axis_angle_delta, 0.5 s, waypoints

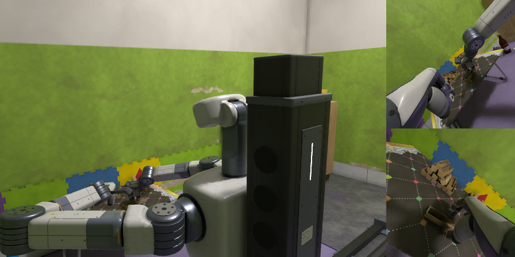R 806 -41 324, 17 1 -99, 98 4 17, 36, tips 15 21 124, 24 72 125, 6 73 125, -10 40 66, -22 39 59. L 629 143 442, 41 -23 -88, -77 43 -47, 0, tips 21 -44 80, 17 -48 124, 6 -43 75, -10 -40 66, -22 -39 60. Base. Camera -452 537 966, 77 -61 -19, -62 -78 -3

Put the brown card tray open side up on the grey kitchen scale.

right position: 0.0 0.0 -0.5; gripper: 2.8; thumb: 0.0 0.4 0.0; index: 0.0 -0.5 0.0; middle: 0.0 -0.5 0.0; ring: 0.0 0.0 0.0; little: 0.0 0.0 0.0
left position: 0.0 0.0 0.0; thumb: 0.0 0.0 0.0; index: 0.0 0.0 0.0; middle: 0.0 0.0 0.0; ring: 0.0 0.1 0.1; little: 0.0 0.0 0.0
base: 0.0 0.0 0.0
